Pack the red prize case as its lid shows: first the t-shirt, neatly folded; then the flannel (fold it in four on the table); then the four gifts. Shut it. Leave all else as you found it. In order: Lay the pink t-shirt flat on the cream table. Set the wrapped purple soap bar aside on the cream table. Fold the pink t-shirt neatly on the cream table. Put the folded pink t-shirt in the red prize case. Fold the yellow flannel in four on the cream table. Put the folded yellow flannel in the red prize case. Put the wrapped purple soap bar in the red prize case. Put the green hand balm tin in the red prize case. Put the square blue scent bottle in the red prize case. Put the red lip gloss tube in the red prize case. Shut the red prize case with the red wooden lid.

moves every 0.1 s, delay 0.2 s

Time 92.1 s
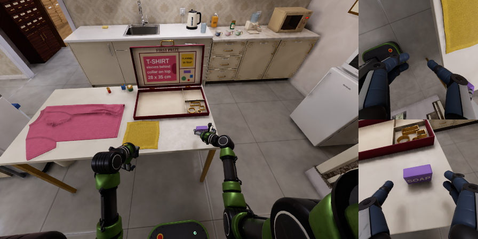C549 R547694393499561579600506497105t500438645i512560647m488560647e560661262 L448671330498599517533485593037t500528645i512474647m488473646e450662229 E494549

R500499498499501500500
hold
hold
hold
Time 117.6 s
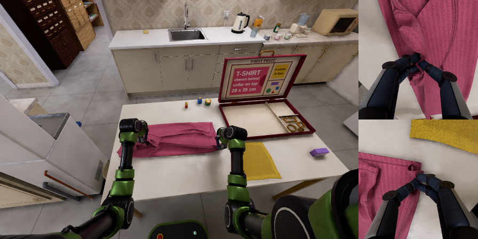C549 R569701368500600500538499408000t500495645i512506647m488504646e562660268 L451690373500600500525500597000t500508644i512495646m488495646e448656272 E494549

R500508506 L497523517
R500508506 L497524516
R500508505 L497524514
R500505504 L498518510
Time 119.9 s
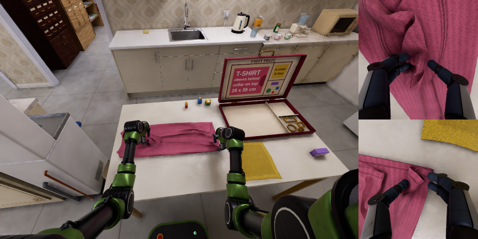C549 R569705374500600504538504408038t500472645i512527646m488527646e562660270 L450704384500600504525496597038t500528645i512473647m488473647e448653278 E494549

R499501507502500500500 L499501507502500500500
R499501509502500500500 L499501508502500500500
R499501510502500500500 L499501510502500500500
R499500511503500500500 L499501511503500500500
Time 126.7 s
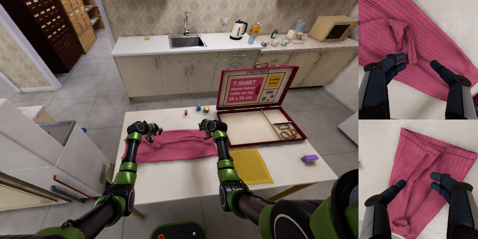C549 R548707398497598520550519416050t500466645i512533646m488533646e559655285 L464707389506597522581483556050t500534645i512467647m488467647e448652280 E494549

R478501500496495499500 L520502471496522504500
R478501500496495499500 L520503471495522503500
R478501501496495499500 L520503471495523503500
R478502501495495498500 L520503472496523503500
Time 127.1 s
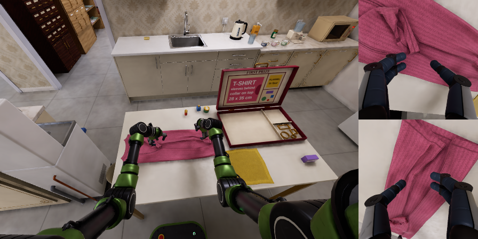C549 R541708398497599515555514417050t500466645i512533646m488533646e557653288 L471708380506598516593489536050t500534645i512467647m488467647e450653278 E494549

R478502501495496498500 L520503472496523503500
R478502501496496499500 L520502471496522504500
R477502500496496499500 L520502471496522504500
R478501500496495499500 L520502471496522504500
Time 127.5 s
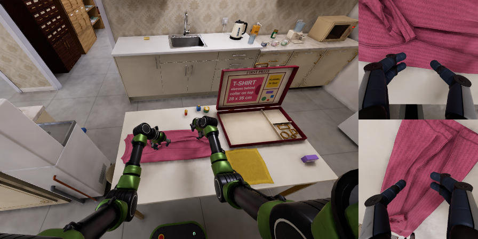C549 R534709399498599510559509420050t500466645i512533646m488533646e555651293 L477709372506599511599493514050t500534645i512467647m488467647e451654277 E494549

R478501500495495499500 L521503471496523503500
R478501500495495499500 L521503471495523503500
R478502501495496499500 L521503471495523503500
R479502501496496499500 L519503473495521503500
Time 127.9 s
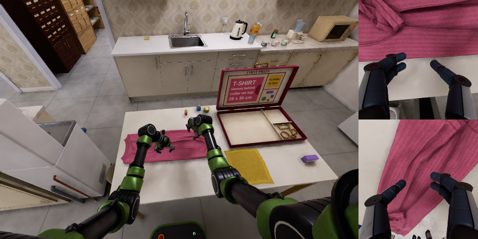C549 R528710399499600506563505422050t500466645i512533646m488533646e552649296 L483710363503600506600497491050t500534645i512467647m488467647e453654276 E494549

R484501501 L514502479497516503500
hold
hold
R498499498500499500500
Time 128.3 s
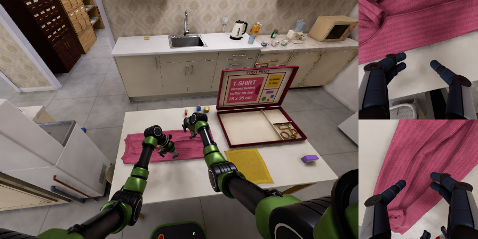C549 R522711399500600501566501425050t500466645i512533646m488533646e549646301 L489711355501600501595499469050t500534645i512467647m488467647e456654275 E494549

hold
hold
R500499499
B502498506
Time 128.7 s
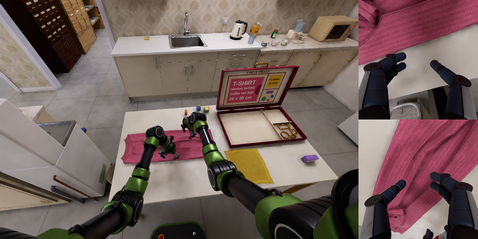C549 R520711399500600500567500425050t500466645i512533646m488533646e549645301 L489711354500600500594500465050t500534645i512467647m488467647e456654275 E494549

L500499499 B506495518
B512491532
B517487544
B521483555
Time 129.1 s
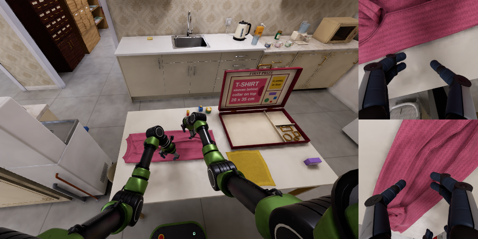C549 R521711400500600501567501426050t500466645i512533646m488533646e549645303 L490711355500600500594500465050t500534645i512467647m488467647e457654276 E494549

B524481564
B527480572
B529479577
B530478581
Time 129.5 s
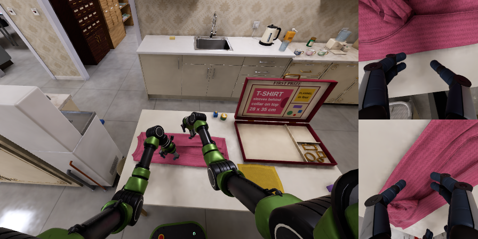C549 R520711400500600500567500426050t500466645i512533646m488533646e549645299 L489711354500600500594500465050t500534645i512467647m488467647e457654275 E494549

B531477581
B530478580
B529479576
B526481570
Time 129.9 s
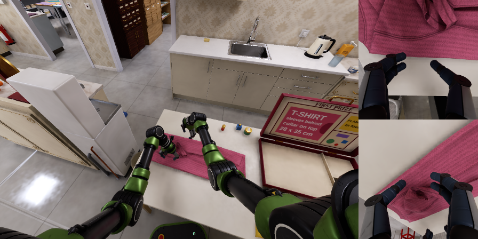C549 R520711400500600500567500426050t500466645i512533646m488533646e550645299 L490711354500600500594500465050t500534645i512467647m488467647e457654275 E494549

B523483561
B519485551
B515488540
B510492527
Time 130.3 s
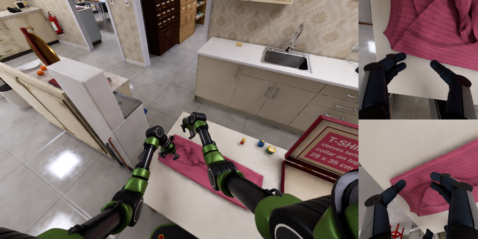C549 R520711399500600500567500426050t500466645i512533646m488533646e549645299 L489711354500600500594500465050t500534645i512467647m488467647e456654274 E494549

B505497514
hold
hold
hold
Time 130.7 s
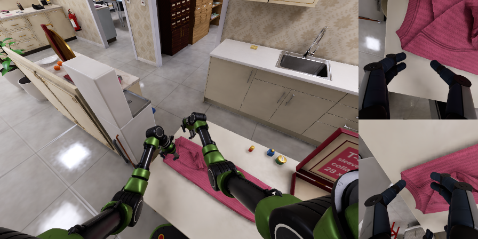C549 R520711399500600500567500426050t500466645i512533646m488533646e548646300 L489711353500600500594500465050t500534645i512467647m488467647e456654274 E494549

hold
hold
hold
hold
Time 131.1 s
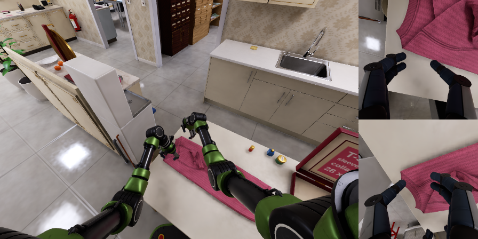C549 R521711400500600500567500426050t500466645i512533646m488533646e549645302 L490711354500600500594500465050t500534645i512467647m488467647e457654275 E494549

hold
hold
R497509498500498500500 L499509501500502500500
R494519498500495500500 L499518504500504500500
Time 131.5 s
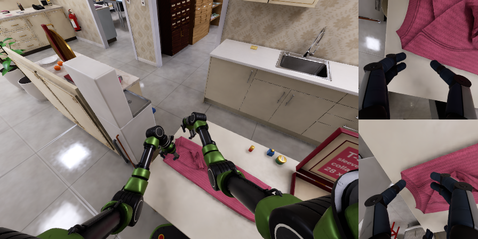C549 R520711399500600500567500426050t500466645i512533646m488533646e549645301 L490711354500600500594500465050t500534645i512467647m488467647e456654275 E494549

R491526497500493500500 L499526506500506500500
R491528497500492500500 L499528506500507500500
R492525498500492500500 L499526505500507500500
R494523497500493500500 L499523503500507500500
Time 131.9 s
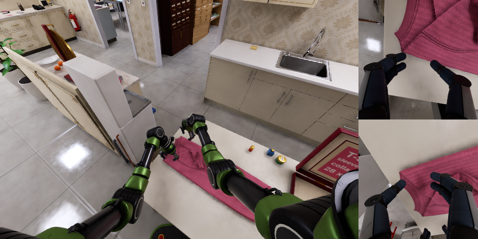C549 R518717399500600500571500430050t500466645i512533646m488533646e548644303 L489717356500600500592500461050t500534645i512467647m488467647e457653278 E494549

R495520497500495500500 L500520501
R497518497 L500518501
R498515498 L500516500
R498514498 L500514500
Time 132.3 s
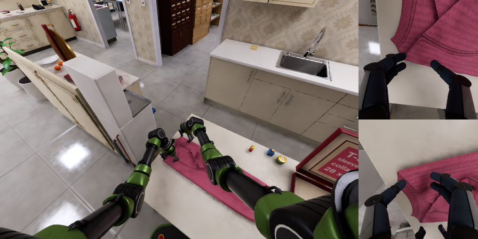C549 R517724399500600500575500434050t500466645i512533646m488533646e547642305 L489724357500600500590500456050t500534645i512467647m488467647e457651281 E494549

R498511499 L500511500
R499509499 L500509500
R499508498 L500508500
R500506498 L500507499
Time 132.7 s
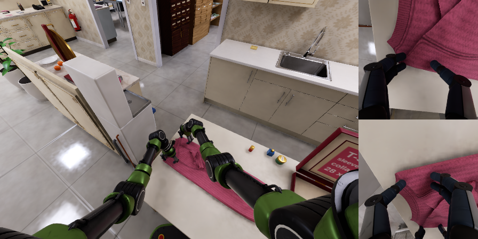C549 R516729399500600500575500434050t500466645i512533646m488533646e546640308 L489728357500600500589500455050t500534645i512467647m488467647e458650283 E494549

R500506498 L500506499
R500505499 L499506498
R500505499 L499506499
R500505498 L499505499
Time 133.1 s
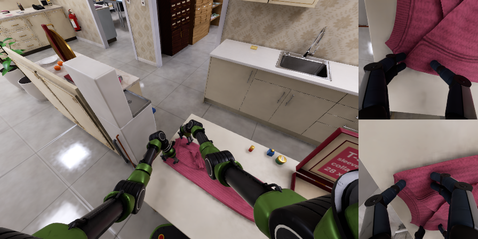C549 R516731399500600500575500434050t500466645i512533646m488533646e546639309 L489731357500600500589500455050t500534645i512467647m488467647e458650283 E494549

L500504499
Lm500499500
hold
Ri500501501
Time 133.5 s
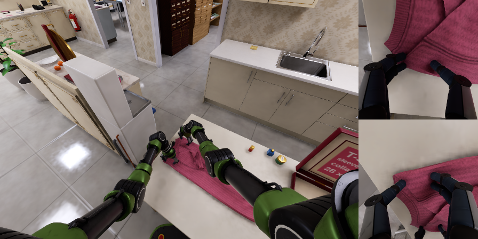C549 R516732399500600500575500434050t500466645i512533646m488533646e546637312 L489732357500600500589500455049t500534645i512467647m488468646e458649284 E494549

Lm500499501
Rm500500501
Rt500504501i500496501m500496501 Lt500496500i500504500m500503501
R501502497i500495500 L501501498t500495500i500505500m500504501
R502502497t500505500m500495500 L502502497
R503502496t500505500i500494500m500494500 L503502497t500495500i500505500m500505500
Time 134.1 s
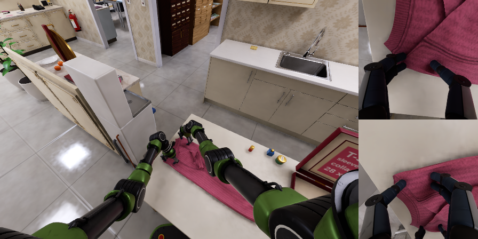C549 R516732399500600500575500434049t500467646i512532647m488533647e545637312 L489732358499600500589501455047t500533645i512469647m488468646e458649285 E494549

R504502496t500506500 L503502496t500495500i500505500m500505500
R504502496t500505500i500495500m500495500 L503502496t500495500i500505500
R504502496t500505500i500495500m500495500 L504502496t500495500i500505500m500505500
R504502495t500506500i500495500m500495500 L504502496t500495500i500505500
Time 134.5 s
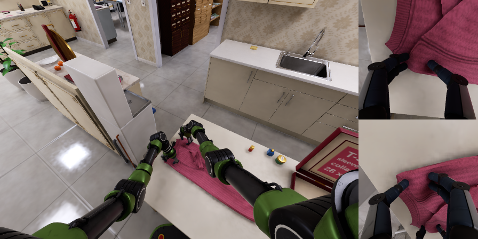C549 R517732399500600500575500434037t500473646i512528647m488528647e546638311 L490732357499600500589501455037t500527645i512475647m488471646e458650284 E494549

R504502495t500506500i500495500m500495500 L504502496t500495500i500505500m500505500
R504502495t500506500i500495500m500495500 L504502495t500495500i500505500
R504502496t500506500i500495500m500495500 L504502495t500495500i500505500m500504500
R504502496t500506500i500495500m500495500 L504502495t500495500i500505500m500504501
